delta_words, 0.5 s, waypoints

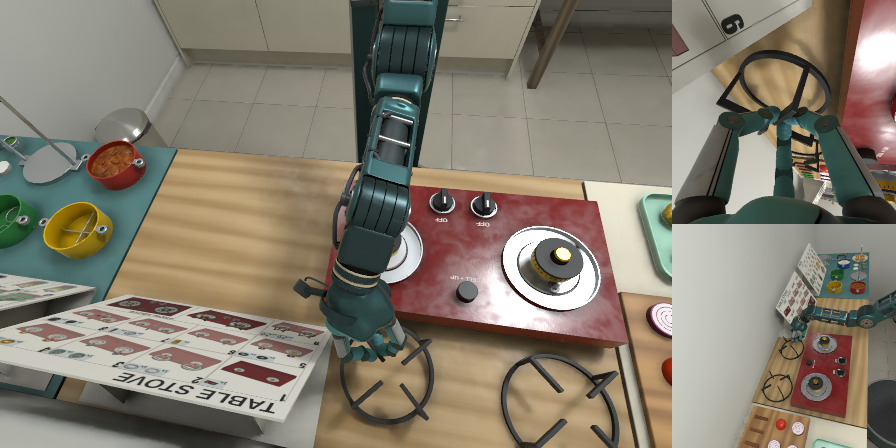R 19 567 104, 24 91 -33, 81 0 59, 0, tips 0 -13 152, 5 3 151, -6 3 149. Base. Camera 654, -7 87 49, 100 8 0

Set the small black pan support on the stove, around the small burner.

R left 2 up 108 away 67 tipaway 0 open 33t500529480i468481468m530483472 B500500500
